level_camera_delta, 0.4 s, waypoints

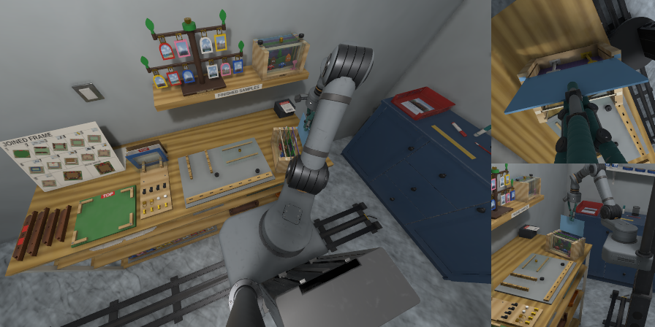R 315 609 609, 0 100 0, 54 0 -84, 7. Camera 863, 0 84 54, 100 0 0

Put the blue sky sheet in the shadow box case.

R500508501500500500493
